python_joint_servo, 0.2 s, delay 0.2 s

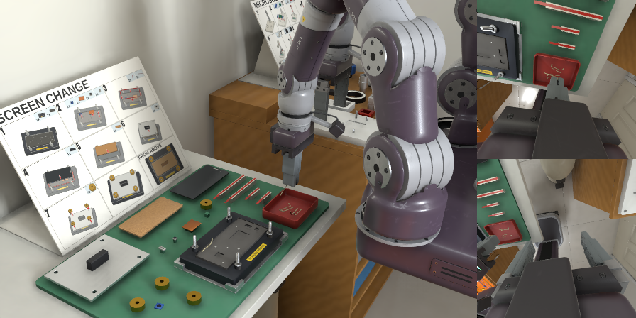R joints 0 -1 21 120 0 40 1, 345 -188 177, 0 0 -100, 0 -100 0, 94. L joints -33 17 25 112 -1 27 35, 337 13 89, 0 1 -100, 1 -100 -1, 2. Torso joints 687. Base. Camera -127 947 682, 47 -75 -47, -84 -54 1
right.servo_j([-0.007, -0.014, 0.365, 2.096, -0.003, 0.695, 0.009])
right.gripper.move(0.094)
left.servo_j([-0.573, 0.289, 0.431, 1.958, -0.026, 0.467, 0.606])
left.gripper.move(0.002)
torso.move(0.687)
base.move(0.000, 0.000, 0.000)

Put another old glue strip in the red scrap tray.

right.servo_j([-0.006, -0.015, 0.365, 2.097, -0.001, 0.695, 0.006])
left.servo_j([-0.594, 0.385, 0.486, 1.916, -0.009, 0.353, 0.613])
left.gripper.move(0.005)
